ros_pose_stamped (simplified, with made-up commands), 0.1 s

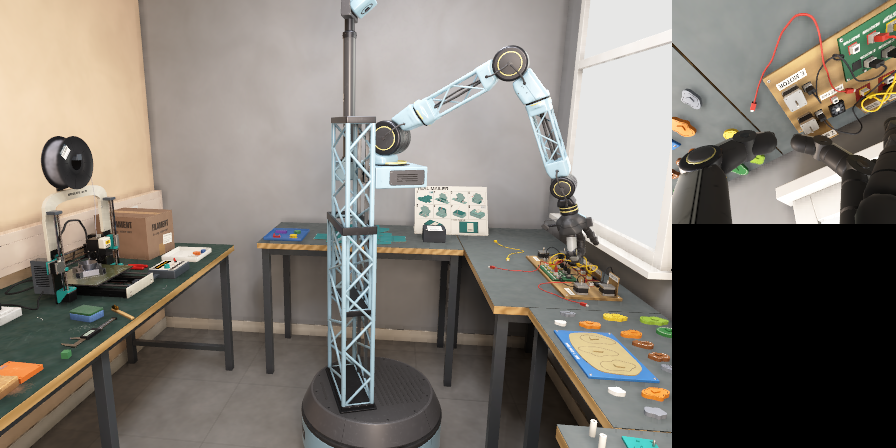R 669 -372 156, 29 -8 -95, 75 63 18, 16, tips 0 -21 158, 30 125 157, 0 18 160, -30 125 157. Base. Camera -506 -1774 635, 19 96 -21, 98 -19 0
pose: {position: {x: 0.6691, y: -0.3719, z: 0.1558}, orientation: {x: 0.427, y: 0.891, z: 0.028, w: 0.150}}
gripper: {position: 0.0158}
thumb: {thumb_x: 0.0000, thumb_y: -0.0208, thumb_z: 0.1576}
index: {index_x: 0.0303, index_y: 0.1245, index_z: 0.1567}
middle: {middle_x: 0.0000, middle_y: 0.0183, middle_z: 0.1598}
ring: {ring_x: -0.0303, ring_y: 0.1247, ring_z: 0.1570}
base: {forward: 0.0000, left: 0.0000, turn_left: 0.000}

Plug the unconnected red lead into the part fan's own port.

pose: {position: {x: 0.6563, y: -0.4109, z: 0.1153}, orientation: {x: 0.496, y: 0.863, z: 0.039, w: 0.083}}
gripper: {position: 0.0160}
thumb: {thumb_x: 0.0000, thumb_y: -0.0209, thumb_z: 0.1578}
index: {index_x: 0.0303, index_y: 0.1248, index_z: 0.1565}
middle: {middle_x: 0.0000, middle_y: 0.0186, middle_z: 0.1600}
ring: {ring_x: -0.0303, ring_y: 0.1252, ring_z: 0.1570}
